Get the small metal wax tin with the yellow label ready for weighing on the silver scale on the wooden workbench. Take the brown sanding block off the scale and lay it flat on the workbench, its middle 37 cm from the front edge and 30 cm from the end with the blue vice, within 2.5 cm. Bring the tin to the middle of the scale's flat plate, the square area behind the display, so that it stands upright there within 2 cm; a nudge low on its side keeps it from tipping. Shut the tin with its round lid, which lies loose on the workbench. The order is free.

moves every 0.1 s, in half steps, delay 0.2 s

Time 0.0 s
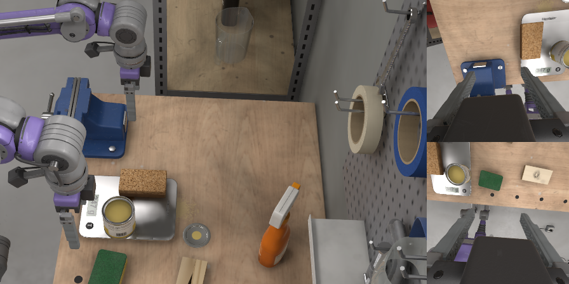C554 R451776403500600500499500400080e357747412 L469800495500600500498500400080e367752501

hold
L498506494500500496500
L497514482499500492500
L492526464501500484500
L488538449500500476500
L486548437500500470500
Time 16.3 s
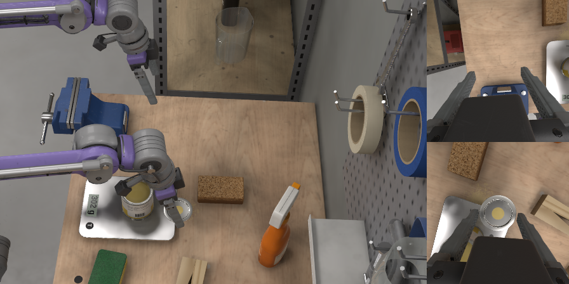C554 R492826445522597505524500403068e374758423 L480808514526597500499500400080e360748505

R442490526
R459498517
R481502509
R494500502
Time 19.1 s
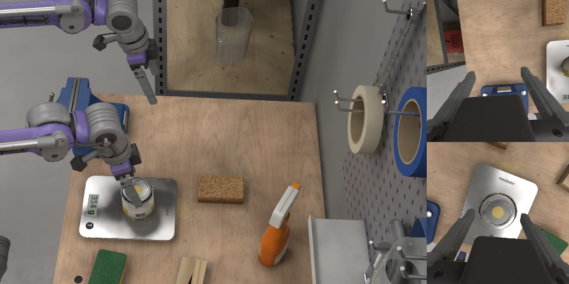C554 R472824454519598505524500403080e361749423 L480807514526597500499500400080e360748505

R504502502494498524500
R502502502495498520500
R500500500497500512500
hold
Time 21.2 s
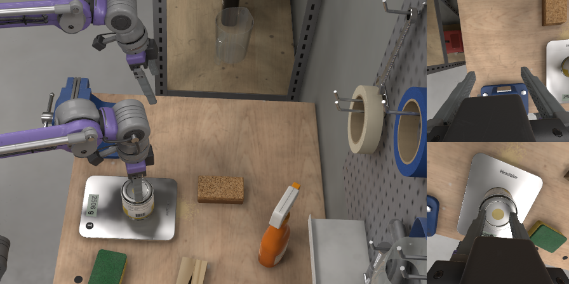C554 R472827454501600500525500403040e372757426 L480808514526597500499500400080e360748505

R500486498500500502540
R497456492
R495430482
R488422465
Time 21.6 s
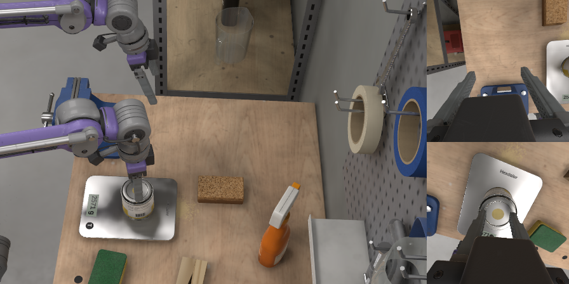C554 R473824454500600500525500403040e372757426 L480808514526597500499500400080e360748505

R484428447
R484436441
R484442443
R487456457
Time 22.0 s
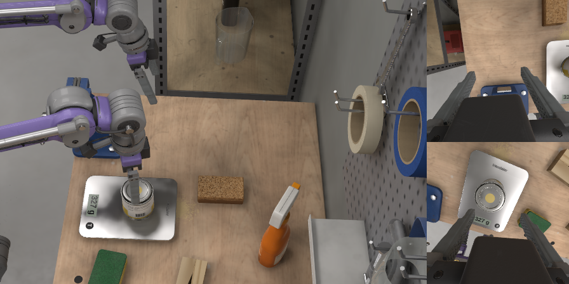C554 R470809445500600500525500403080e369754422 L480808514526597500499500400080e360748505

R490472471
R495486486
hold
R500500500
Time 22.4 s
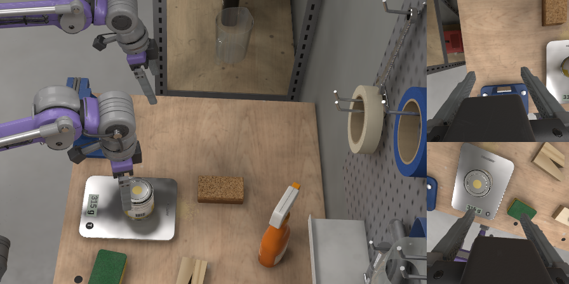C554 R467800437500600500525500403080e367753420 L480808514526597500499500400080e360748505

hold
hold
hold
hold
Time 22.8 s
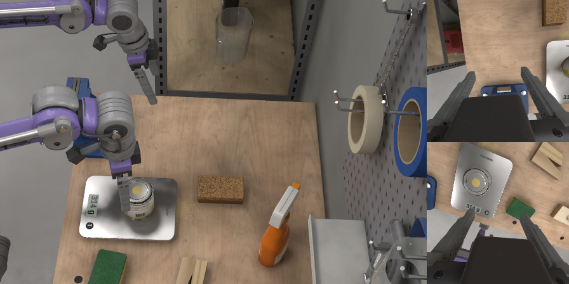C554 R467800437500600500525500403080e367753420 L480808514526597500499500400080e360748505

hold
hold
hold
hold
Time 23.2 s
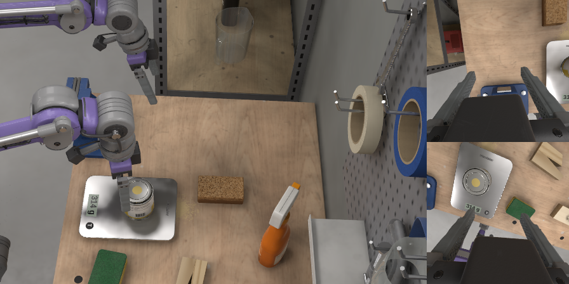C554 R467800437500600500525500403080e367753420 L480808514526597500499500400080e360748505

done
